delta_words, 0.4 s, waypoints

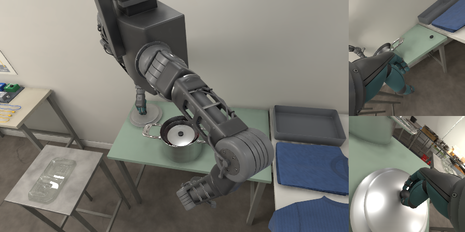R -343 1127 1182, 1 100 0, -19 0 -98, 23, tips 14 27 124, 25 65 126, 5 65 125, -10 40 59. L 11 954 448, 0 100 -2, -25 -2 -97, 47, tips 15 -16 124, 24 -78 125, 7 -78 125, -10 -41 66. Base. Camera 1171, -8 71 70, 99 11 0

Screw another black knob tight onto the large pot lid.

R right 0 cw 56 close 14t504526491i497486496m500486495r500501498 L left 1 tipleft 1 open 1t500500500i500499500m500500500r500500499 B500500500
